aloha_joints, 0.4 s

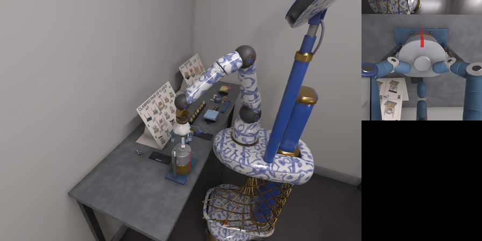R joints -47 14 -14 117 4 49 -20, 380 220 183, 1 1 -100, 64 77 1, 40, tips 0 -29 132, 25 14 132, -24 14 132. Torso joints 584. Base. Camera 177 995 902, 21 -79 -58, -97 -26 0
[-0.815, 0.237, -0.242, 2.035, 0.075, 0.862, -0.347, 0.28, 0.000, -0.029, 0.132, 0.025, 0.014, 0.132, -0.024, 0.014, 0.132, 0.584, 0.000, 0.000, 0.000]

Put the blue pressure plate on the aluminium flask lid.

[-0.719, 0.098, -0.296, 2.027, 0.036, 1.009, -0.474, 0.34, 0.000, -0.032, 0.133, 0.028, 0.016, 0.133, -0.028, 0.016, 0.133, 0.584, 0.000, 0.000, 0.001]
